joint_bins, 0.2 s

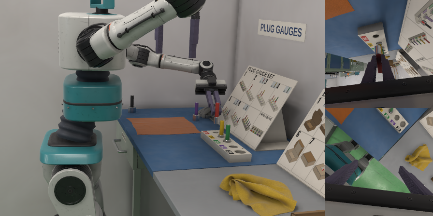R joints 123 36 -78 114 -51 105 -133, 300 -120 1198, 0 0 -100, 64 -77 0, 128. L joints 59 48 -66 71 128 -71 95, 528 158 932, -1 -84 -54, 100 -1 0, 15. Torso joints 394. Base. Camera 42 -1530 1350, 15 96 -23, 99 -15 3

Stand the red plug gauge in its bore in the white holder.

128 128 128 128 128 128 128 255 120 123 128 119 127 130 118 1 128 128 128 128
